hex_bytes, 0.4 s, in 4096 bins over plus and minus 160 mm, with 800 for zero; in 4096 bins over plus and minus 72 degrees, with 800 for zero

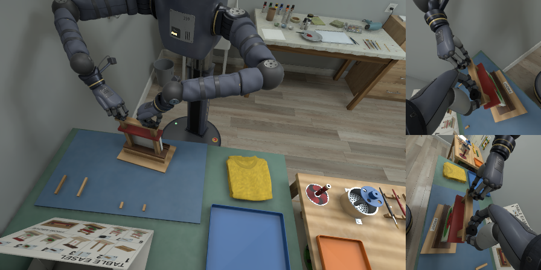R -301 626 566, -1 100 0, 80 1 -60, 22, tips 15 27 124, 24 63 126, 6 65 125, -10 42 57, -22 42 51. L -166 627 526, 0 100 0, 98 0 -18, 21, tips 15 -29 124, 24 -65 125, 7 -65 125, -10 -42 56, -22 -41 51. Base. Camera 922, 5 80 60, 100 -6 0

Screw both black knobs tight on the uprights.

8097F68068057FFB29EF18078767D57FF7CA7EB7F87C47EF80280F7FE8008008007F97FB7F37F7807B22EF580C7B37E67F98227F37FC8177F58008008007F77EB7FA800800800
